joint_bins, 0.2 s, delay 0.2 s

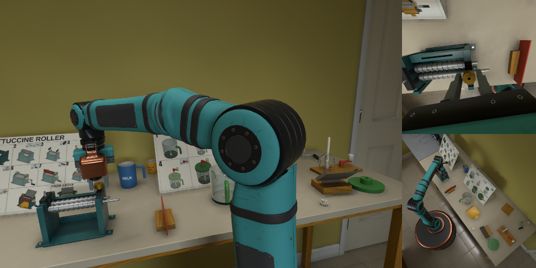R joints -20 -2 96 0 85 -151, 610 194 150, 0 0 -100, -17 -98 0, 33. Base. Camera -181 274 472, 84 -49 -23, -51 -86 -3

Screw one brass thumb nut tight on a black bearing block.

128 128 128 128 128 139 0 128 128 128
